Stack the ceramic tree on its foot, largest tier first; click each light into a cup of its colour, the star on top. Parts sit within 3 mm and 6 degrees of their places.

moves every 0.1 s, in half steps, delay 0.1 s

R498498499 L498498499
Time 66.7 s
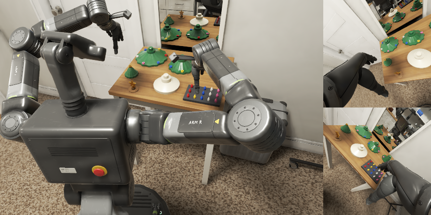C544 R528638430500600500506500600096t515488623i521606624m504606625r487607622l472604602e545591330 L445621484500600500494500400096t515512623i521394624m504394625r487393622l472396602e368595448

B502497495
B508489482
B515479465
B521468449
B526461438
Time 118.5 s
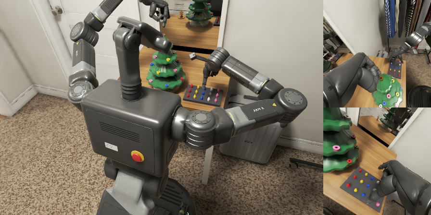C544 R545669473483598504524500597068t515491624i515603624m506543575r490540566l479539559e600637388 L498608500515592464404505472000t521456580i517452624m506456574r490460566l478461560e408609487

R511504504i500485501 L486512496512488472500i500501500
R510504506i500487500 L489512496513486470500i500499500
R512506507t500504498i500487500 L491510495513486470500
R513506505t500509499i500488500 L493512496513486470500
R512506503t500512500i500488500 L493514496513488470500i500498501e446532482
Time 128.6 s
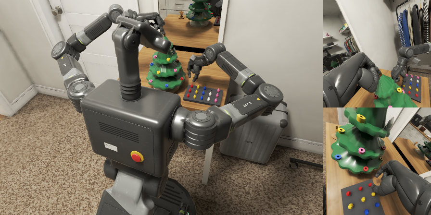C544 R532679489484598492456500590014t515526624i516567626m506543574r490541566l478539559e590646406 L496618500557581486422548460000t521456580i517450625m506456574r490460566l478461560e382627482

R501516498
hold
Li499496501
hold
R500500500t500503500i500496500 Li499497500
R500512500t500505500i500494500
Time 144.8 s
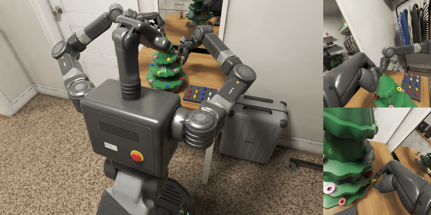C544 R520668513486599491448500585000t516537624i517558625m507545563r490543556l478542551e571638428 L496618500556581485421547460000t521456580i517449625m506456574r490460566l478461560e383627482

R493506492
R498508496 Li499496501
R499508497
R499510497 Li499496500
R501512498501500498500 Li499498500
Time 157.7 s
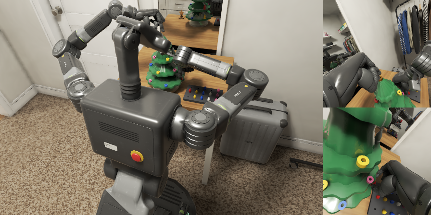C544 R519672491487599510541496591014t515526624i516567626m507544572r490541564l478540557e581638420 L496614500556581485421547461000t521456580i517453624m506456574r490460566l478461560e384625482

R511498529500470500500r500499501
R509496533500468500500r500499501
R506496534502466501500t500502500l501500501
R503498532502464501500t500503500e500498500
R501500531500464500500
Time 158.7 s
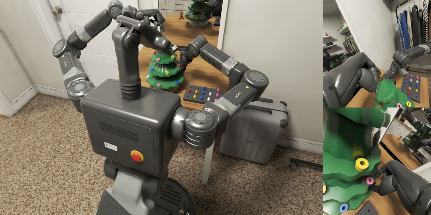C544 R520672506483599501483496598013t515527625i516567626m507544574r490540566l479540559e580639420 L496614500556581485421547461000t521456580i517453624m506456574r490460566l478461560e384625482

R489498524503468499500t500502499
R488498521501470498500
R490498517500472500500
R491498516500476500500
R492498514500480500500
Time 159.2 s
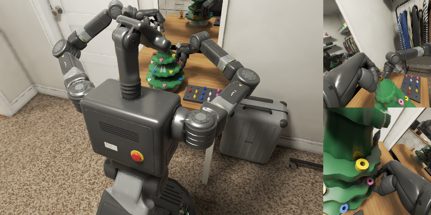C544 R517672513484599496454496589013t515527624i516567626m507544574r490540566l479540559e572641427 L496614500556581485421547461000t521456580i517453624m506456574r490460566l478461560e384625482

R494498506500486500500
R497498501
Rt500501500
hold
hold
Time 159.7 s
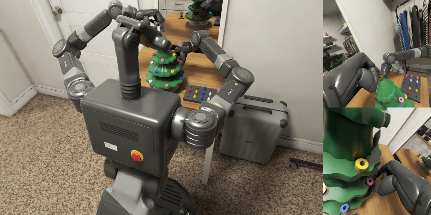C544 R516672515484599494447496585013t515528624i516567626m507544574r490540566l479540559e570641429 L496614500556581485421547461000t521456580i517453624m506456574r490460566l478461560e384625482

Rt500499500
hold
R502498497
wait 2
R502496497
hold
R505494499
R513490501
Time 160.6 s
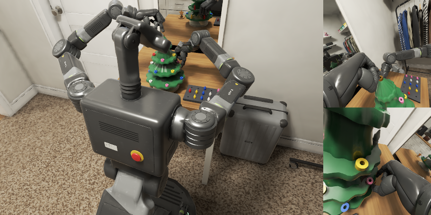C544 R516672515484599494447496585014t515527624i516567626m507544574r490540566l479540559e570641428 L496614500556581485421547461000t521456580i517453624m506456574r490460566l478461560e384625482

R526482503
R539476500500502500500
R546476488500506500500e524484482
R548482465500508500500
R545492443500512500500
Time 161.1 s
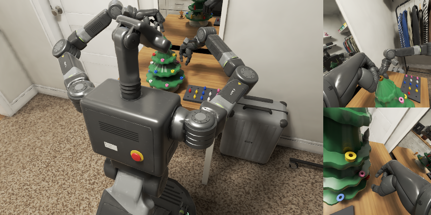C544 R524668514484599495449497586014t515527624i516567626m507544574r490540566l479540559e573639427 L496614500556581485421547461000t521456580i517453624m506456574r490460566l478461560e384625482

R540506419497516501500
R534516404496518500500
R528522396496520500500
R524524398497520501500e556508415
R521532404497518501500e548508417
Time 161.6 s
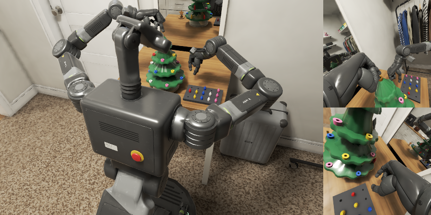C544 R533671492484599496463498593014t515527624i516567626m507544574r490540566l479540559e589641409 L496614500556581485421547461000t521456580i517453624m506456574r490460566l478461560e384625482

R519538419496514500500
R513540441496510500500
R508540463
R504534481498502499500
R501524491
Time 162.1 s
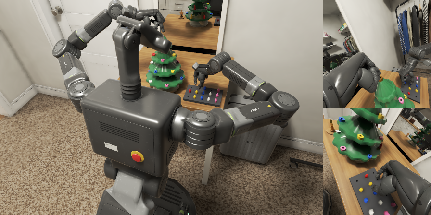C544 R537681476483598495472500596014t515527624i516567626m507544574r490540566l479540559e598644392 L496614500556581485421547461000t521456580i517453624m506456574r490460566l478461560e384625482

R499510497
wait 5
R498498499
hold
hold
hold
R498512499502500501500t500504500i500495500 L497502498
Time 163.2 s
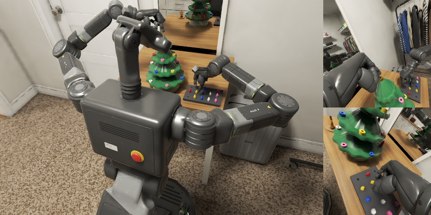C544 R537684476484598495473501596014t515527624i516567626m507544574r490540566l479540559e598645392 L496614500556581485421547461000t521456580i517453624m506456574r490460566l478461560e384625482

R498524499t500505500 L494508499
R499526497i500494500 L496512500
R501518498t500504500i500494500 L499512497
Rt500504500i500494500 L499512497
Rt500504500i501494500 L499510497
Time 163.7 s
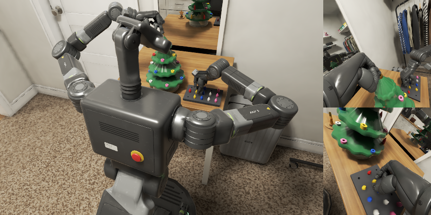C544 R537688476483598495473500596005t515532624i516560626m507544574r490540566l479540559e597648391 L495617500556581485421547461000t521456580i517453624m506456574r490460566l478461560e383627482

Rt500501500i500497499 L499510497
Rt501506498i502493497m500500499r500500499l500500499 L501514498
Rt501511496i502488495m500500497r500500497l500500497
R500498500t502515495i503486495
R500492500i502487495m500500497r500500497
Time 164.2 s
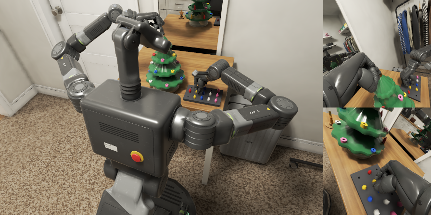C544 R537689476483598496473500596002t515534624i516556625m507544573r490540565l479540558e597648391 L495618500557581485421548461000t521456580i517451625m506456574r490460566l478461560e382628482

R500482500m500500497r500500497l501500498
R498470499i501487495m500500497l501501498
R497460501500502500500m500500497r500500497l501501498
R493442508500506500500m500500497r500500497l500500498
R491424516500512500500e495462525
